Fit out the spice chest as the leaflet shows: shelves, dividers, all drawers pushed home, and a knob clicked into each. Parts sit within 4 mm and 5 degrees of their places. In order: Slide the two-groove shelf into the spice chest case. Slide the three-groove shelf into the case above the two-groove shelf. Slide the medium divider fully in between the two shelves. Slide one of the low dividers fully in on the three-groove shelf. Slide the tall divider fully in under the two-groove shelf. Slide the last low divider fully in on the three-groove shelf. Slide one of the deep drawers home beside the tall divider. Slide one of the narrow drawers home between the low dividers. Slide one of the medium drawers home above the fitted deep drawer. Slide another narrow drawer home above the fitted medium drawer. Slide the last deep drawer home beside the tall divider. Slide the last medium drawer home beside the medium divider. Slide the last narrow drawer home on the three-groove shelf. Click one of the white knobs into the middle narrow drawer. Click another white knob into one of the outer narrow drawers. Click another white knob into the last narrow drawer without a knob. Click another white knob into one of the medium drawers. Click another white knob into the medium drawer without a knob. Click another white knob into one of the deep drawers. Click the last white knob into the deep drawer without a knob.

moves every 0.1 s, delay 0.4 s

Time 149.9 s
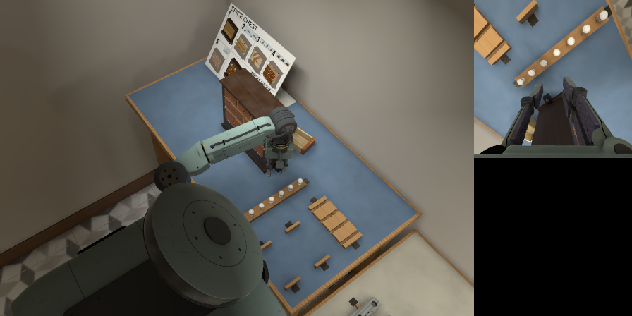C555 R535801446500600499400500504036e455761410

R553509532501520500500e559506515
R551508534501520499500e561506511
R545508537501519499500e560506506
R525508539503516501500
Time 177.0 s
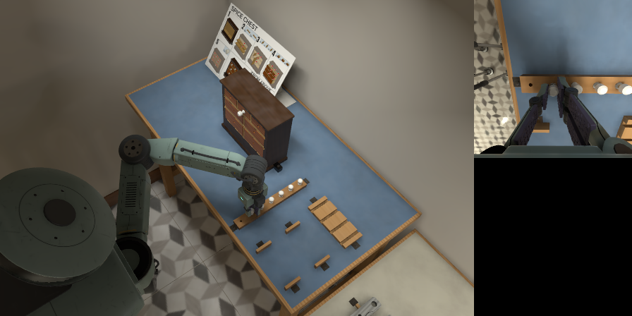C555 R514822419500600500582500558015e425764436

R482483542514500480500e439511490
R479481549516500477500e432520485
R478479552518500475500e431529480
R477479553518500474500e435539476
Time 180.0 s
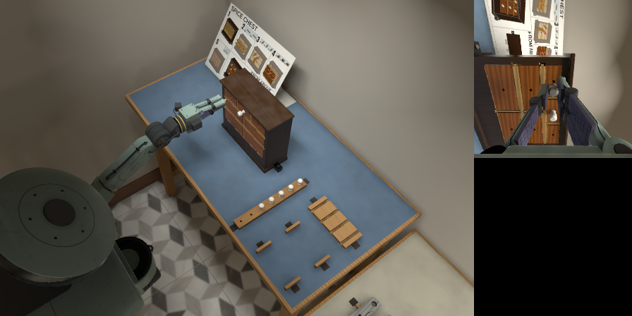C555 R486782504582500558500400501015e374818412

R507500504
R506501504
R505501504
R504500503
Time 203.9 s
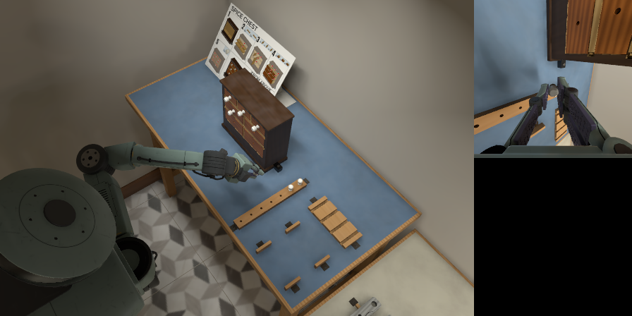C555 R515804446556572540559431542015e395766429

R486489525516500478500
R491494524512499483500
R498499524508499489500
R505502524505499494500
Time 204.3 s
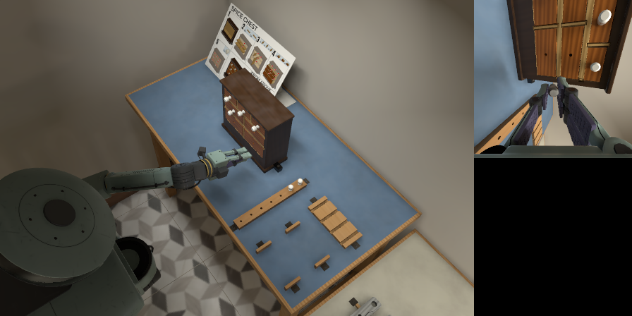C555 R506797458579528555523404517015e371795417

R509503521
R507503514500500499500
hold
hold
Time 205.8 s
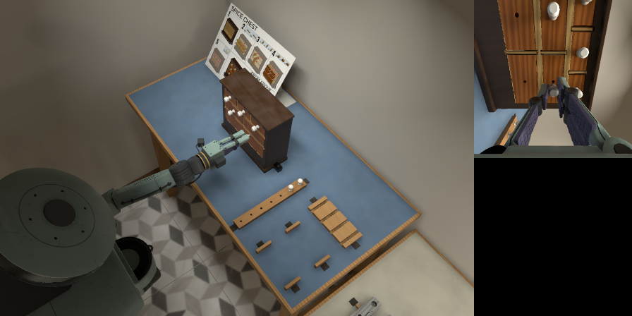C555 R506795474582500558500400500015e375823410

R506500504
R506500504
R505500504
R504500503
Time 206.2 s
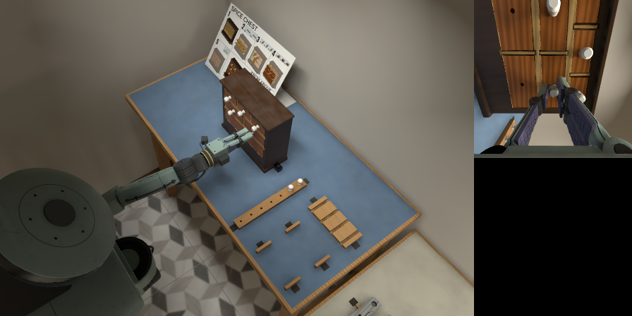C555 R509795476582500558500400500015e378822413

hold
hold
R500500500
hold
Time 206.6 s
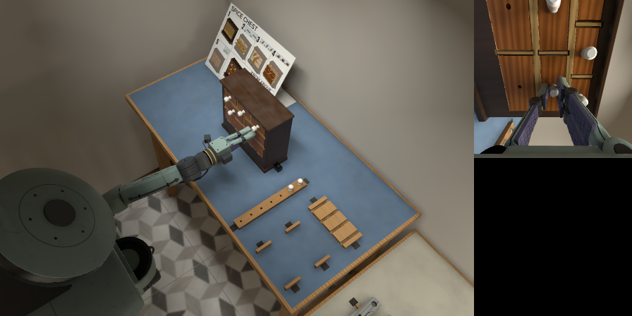C555 R512795478582499558499400500015e380823415

hold
hold
R501500500500500500512
hold
hold
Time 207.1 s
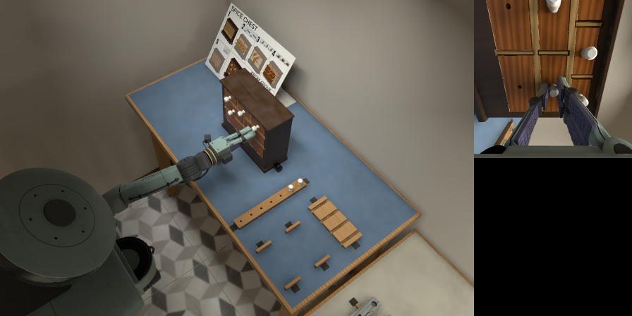C555 R512795478582500558500400500015e380823415

hold
hold
hold
R495500497
R485500490
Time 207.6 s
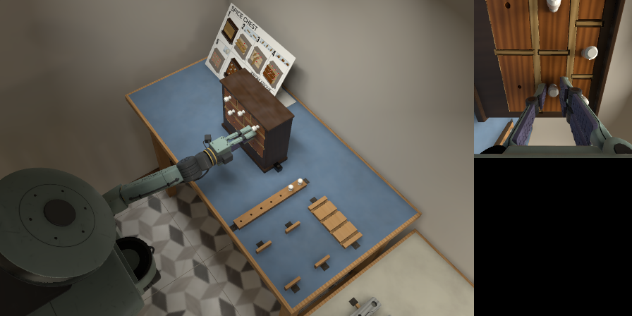C555 R512795478582499558499400500027e380823415

R479501482499500502500
R484503476495500507500
R495507471490500514500
R508511468485500522500
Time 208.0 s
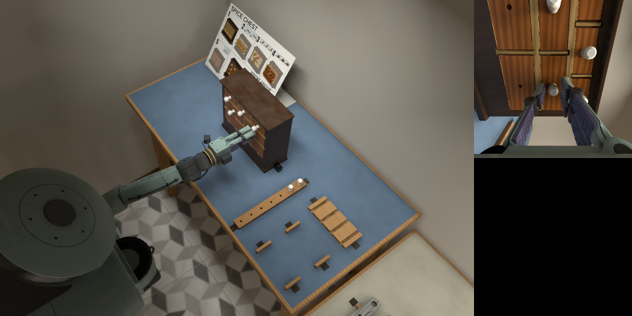C555 R510795477582499558500400500027e379823414

R518514465481500527500
R523516462478500531500
R527515463477500533500
R535512469476500534500
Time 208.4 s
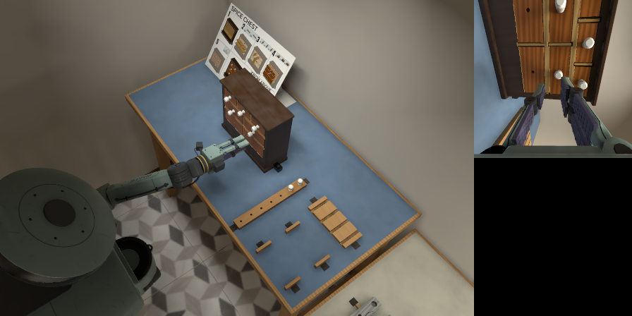C555 R505797466580516557513401510027e371813411

R543509477476500532500
R549507486477500530500
R552505491479501529500
R550503493481501526500e604489501
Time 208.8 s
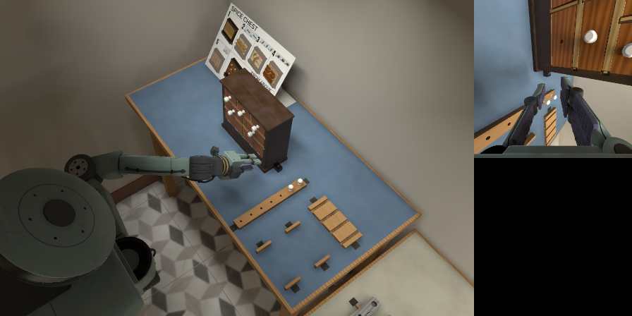C555 R515803451561566544554425538027e384775425

R545504495483500523500
R533510497488499517500
R524518497492500512500
R512525500496500507500
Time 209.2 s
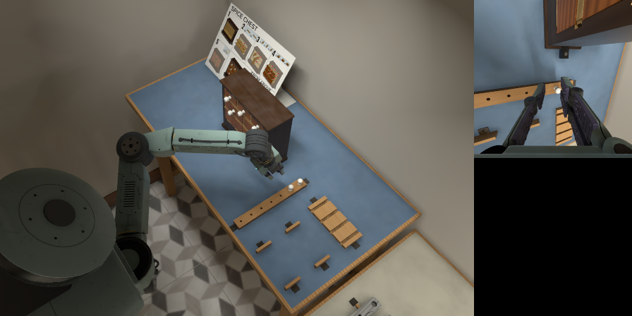C555 R536806446524595517578470554027e426758434

R505527501e509511500
R501518501
hold
R500500500
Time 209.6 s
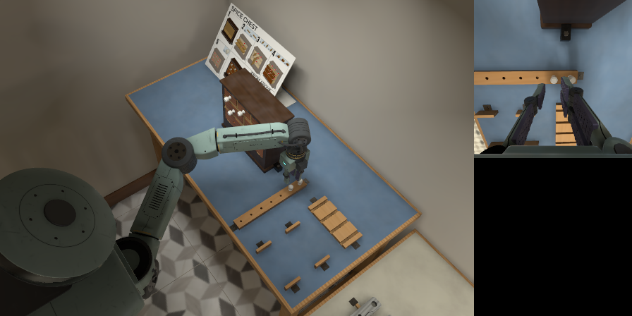C555 R549811444501600500582499557027e458760430

hold
R500502500
R500508500
R500515500
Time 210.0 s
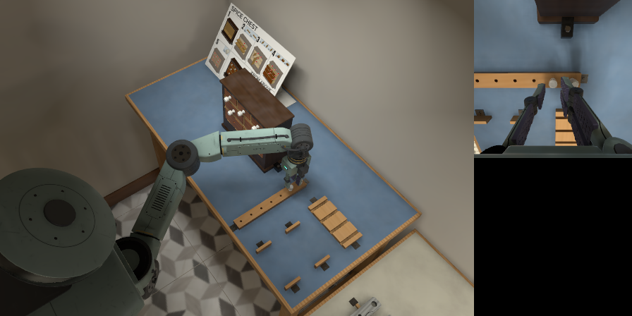C555 R550817444499600500582500557027e461763430

R500519501499499500500
R500518501499499500473
R500512500500500500500
hold
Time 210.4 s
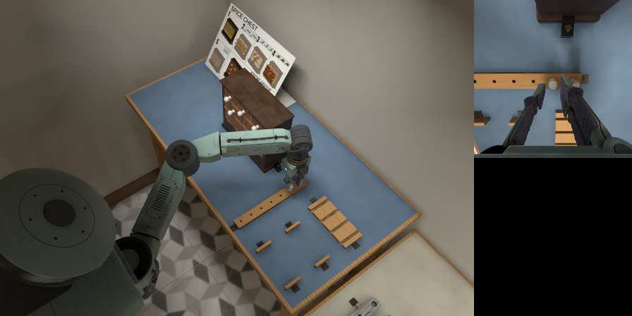C555 R550819444500600500582500557028e461764431

hold
hold
hold
R500500500
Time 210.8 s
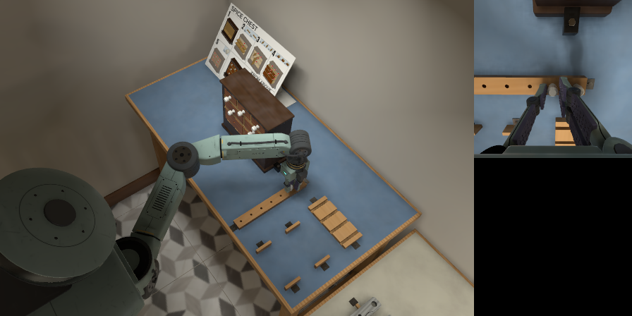C555 R550825444500600500582500558018e461768432

hold
R500498500
R500487500
R499475500500500499500e498486497
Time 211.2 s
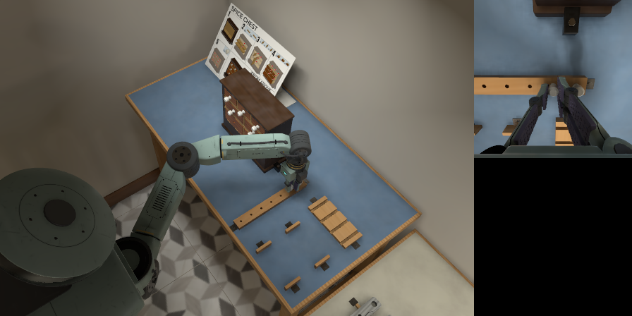C555 R550825444500600500582500558015e460767432

R495469500502500497500e490482499
R489471500504500495500e478482502
R477480501507500490500e454485508
R466488501511500484500e430489510
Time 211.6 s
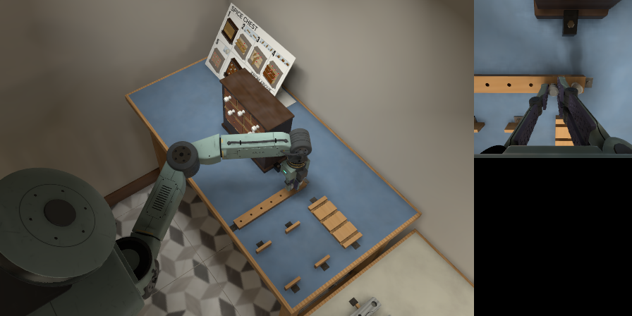C555 R550822444500600500582500558015e460767431

R454489500514500479500e408492506
R447489499516500476500e399496496
R444490505518500474500
R444491511518500473500
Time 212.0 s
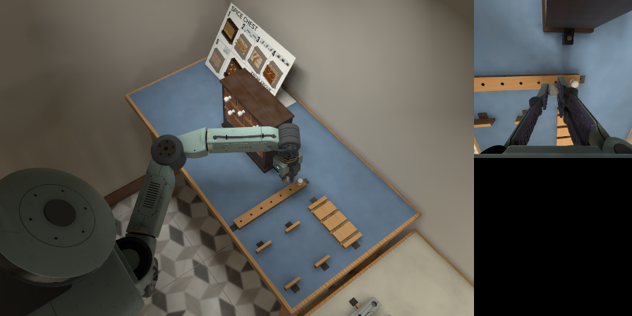C555 R543812444511599509581486557015e450759432

R449495525518501473500
R456500538518501475500e417555467
R462504546517500477500
R464505550516500477500
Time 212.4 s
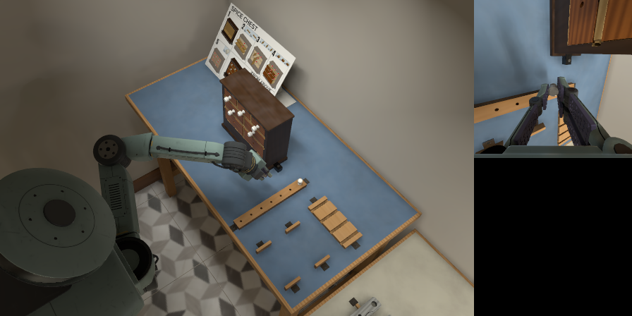C555 R521807446545583532568445548015e409758432

R466505550516500478500
R465506551516499478500
R468506546515499480500
R471506543513500481500
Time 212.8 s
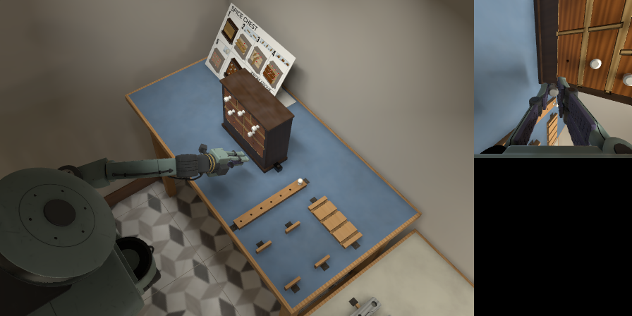C555 R503807462570551549542414529015e373780418

R481505537510500486500
R491504532507499491500
R501503528504499495500
R507503523
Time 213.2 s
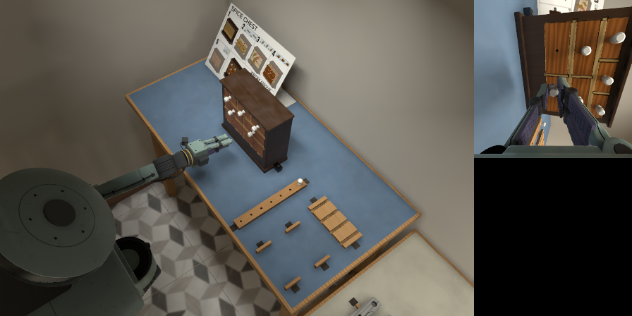C555 R490809480580520556516402511015e362807404

R506502515500500499500
hold
hold
hold
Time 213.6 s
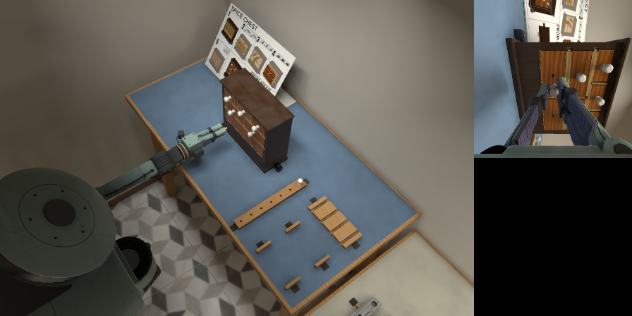C555 R486811496582501557501400500015e364814404

hold
hold
hold
R503499501
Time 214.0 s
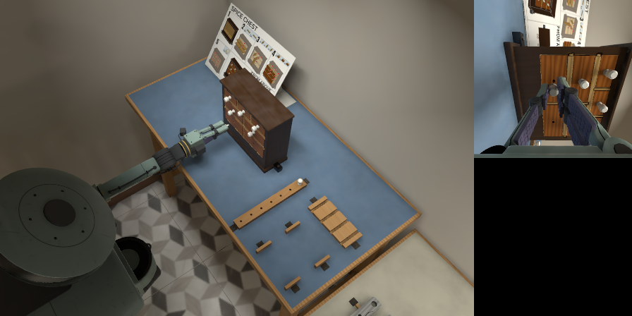C555 R487811498582500558500400500015e366813407

R507499503
R509500505
R508500506
R507500506
R506500505
R506500504
R506500504
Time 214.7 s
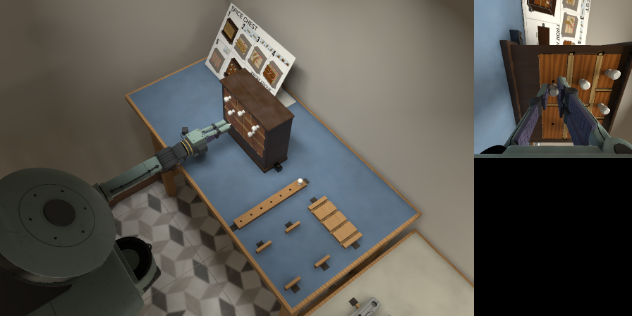C555 R489811499582500557500400500015e368814408

R506500504
R505500504
R504500503
R503500502
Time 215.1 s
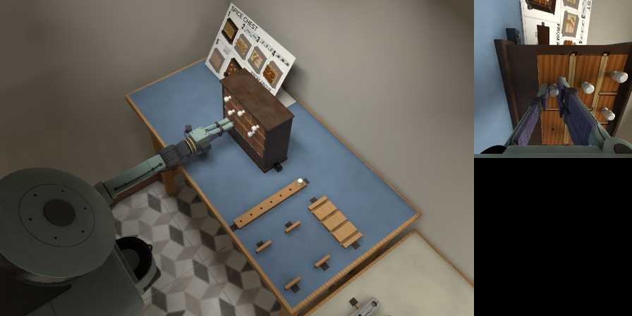C555 R492811502582500557500400500015e371814411

hold
hold
R500500500
hold
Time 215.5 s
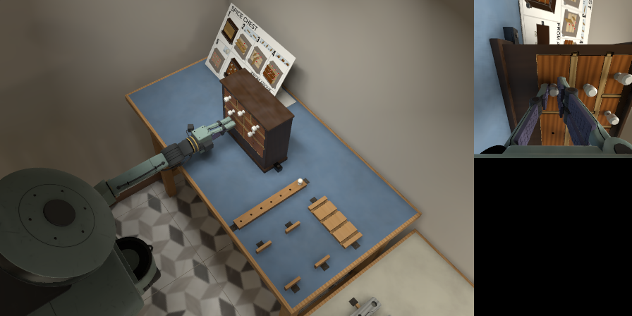C555 R494811503582500558500400500015e372815412

hold
hold
R501500500500500500512
hold
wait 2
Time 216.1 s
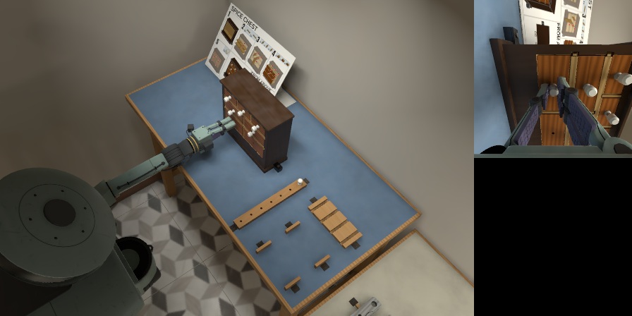C555 R494811503582500558500400500015e372815412

hold
hold
R496500498
R487500491
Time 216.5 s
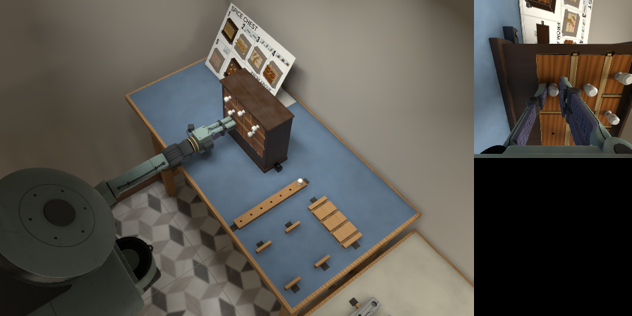C555 R494811503582500558500400500022e373815412

R481499482499500501500
R485498472497500504500
R497497464494500509500
R515496457490501514500
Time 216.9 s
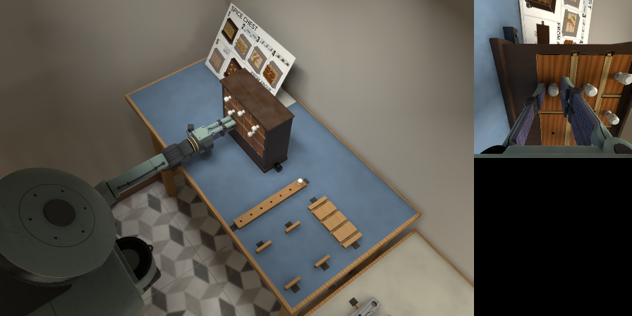C555 R494811503582500558500400500027e372815412

R528494452487501518500
R534493449486500520500
R534494448486500520500
R535494446486500520500
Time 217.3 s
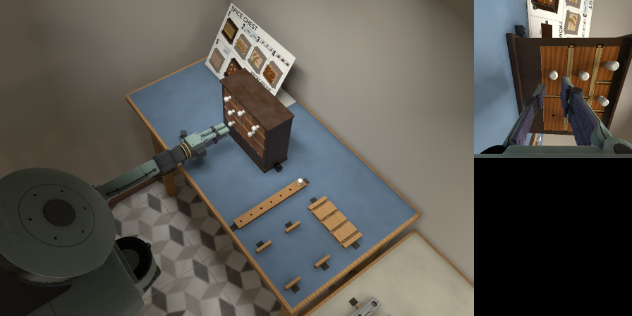C555 R488810492581508558506400504027e364812405

R535494450485500520500
R541494453484500522500
R545497464483500524500
R553499479482501525500
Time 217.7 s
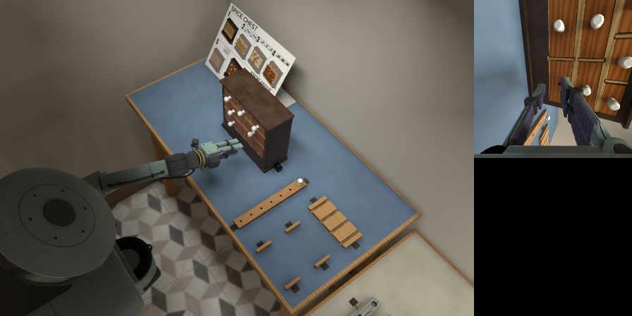C555 R501808470575540553533408523027e368792414

R557500491482501525500
R557501498482500525500
R555502501483500523500
R549502503486500520500e593499493
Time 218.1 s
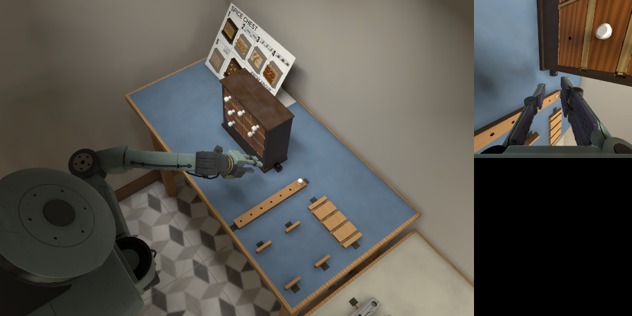C555 R517806451556572540559431542027e393766428

R543502503488500518500e588504485
R535506503490500515500e575507480
R528516502492500511500
R518524503495500507500
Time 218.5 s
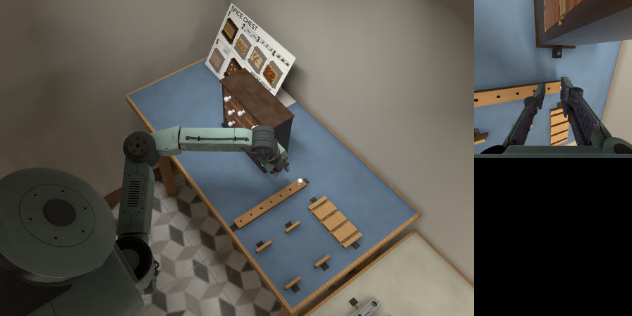C555 R541806449525595518578469555027e436758434

R508528503
R502523502
R500511501
hold
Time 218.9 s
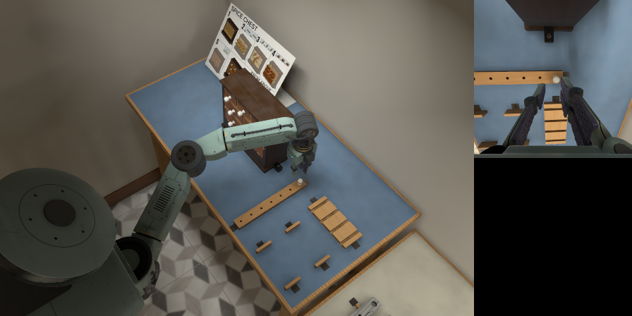C555 R557808450503600501582497557027e468761426

hold
hold
hold
R500500501
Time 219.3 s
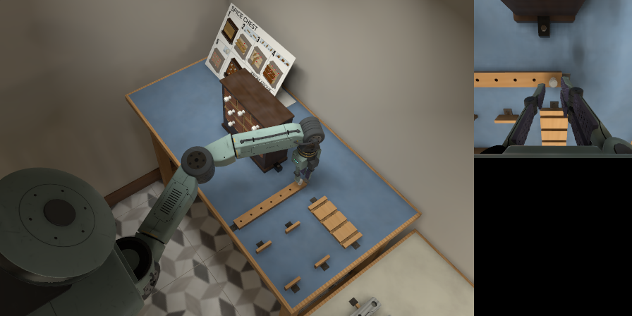C555 R559817450500600500582500557027e472766426

R499500501
R499500501
hold
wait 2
R500507500500499501500
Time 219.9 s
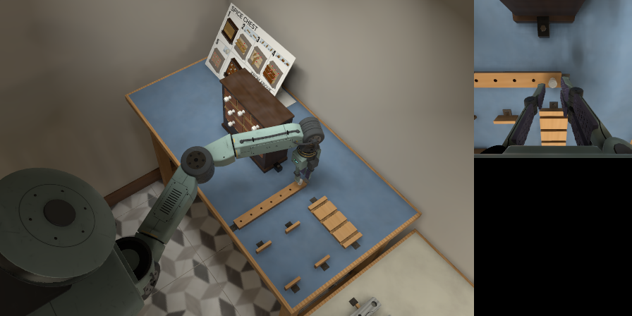C555 R559817450500600500582500557027e472766426

R501515500
R501520500
R500519499500500500473
R500512500e497502501
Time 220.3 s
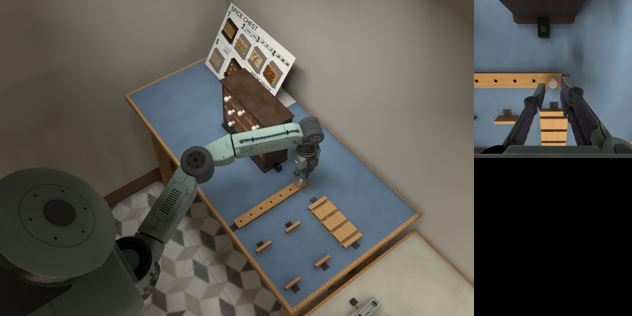C555 R559817451500600500582500557027e472766426

R500504500
hold
hold
hold
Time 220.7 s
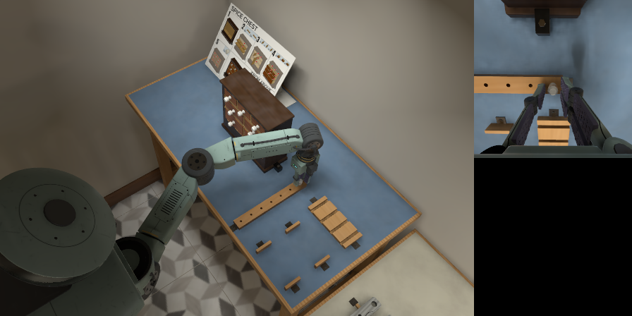C555 R559825450499600500581501558026e472770427

hold
hold
R500497500
R500486500
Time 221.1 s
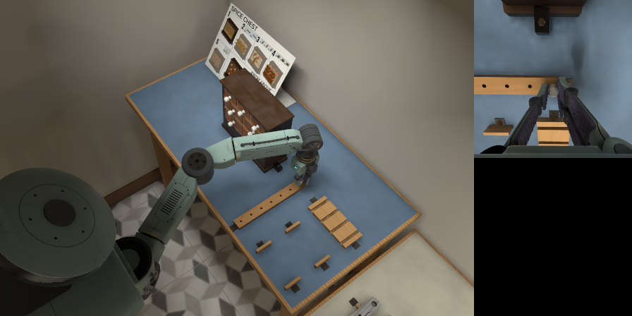C555 R559825450499600500581500558016e472769427

R499474500
R493470499502500498500
R486473498504500495500
R474480497507500490500e446481517
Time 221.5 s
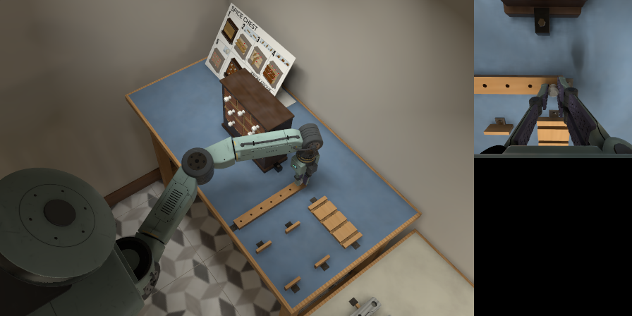C555 R559824450500600500581500558015e472769427

R464488495509500486500e428484519
R456492493510500484500e416487514
R450492492512501482500e410489506
R446491492513501480500
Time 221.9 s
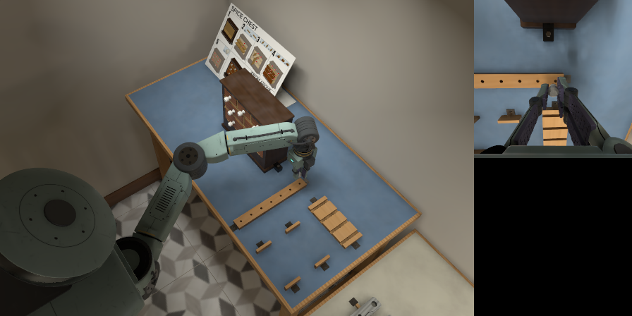C555 R555813450505600505581493558015e466763428

R442491493515500478500
R443493499517500475500
R452498510519500472500
R462502520521500469500
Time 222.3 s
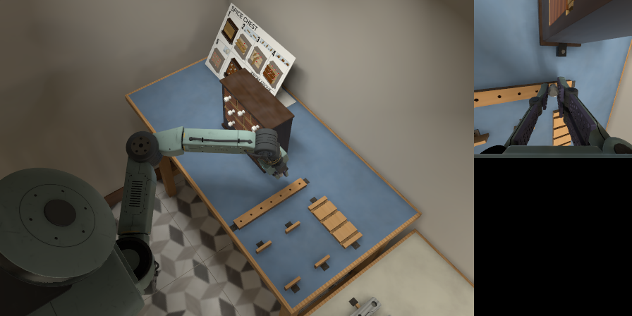C555 R535809447529593522576463553015e432757434

R473504526521501469500
R479505529521501470500
R483506529520500473500e471597462
R484507527518499475500e484596457
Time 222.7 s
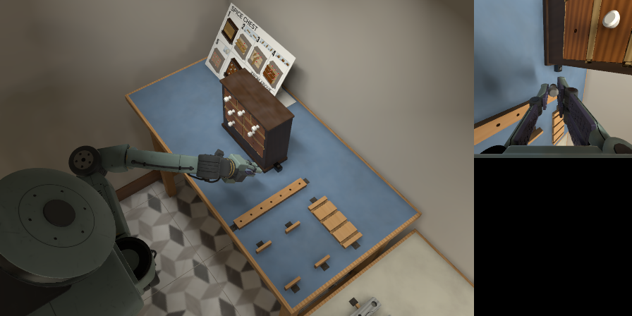C555 R513806449561566544554425539015e390765427

R490506525514499481500e501579466
R497506524509500487500e511556479
R505507524505500494500e513529496
R508506522
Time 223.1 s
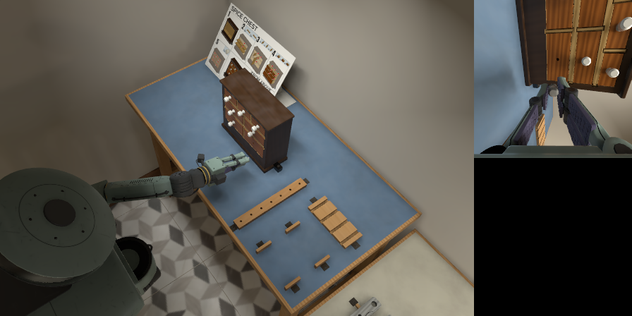C555 R505808459579526555521403515015e368803412

R506503513
hold
hold
hold
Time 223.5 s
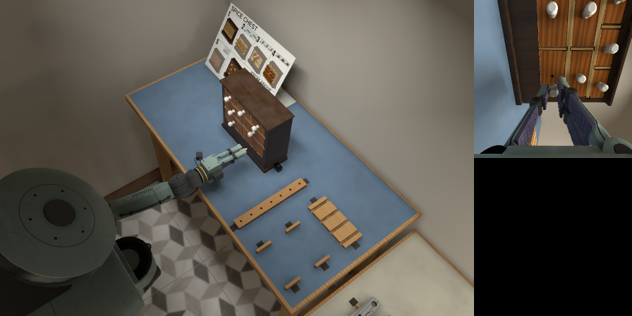C555 R504811471582500557500400500015e370827403

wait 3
R501500501
R504499503
R508499506
R508500507
R507500506500500499500
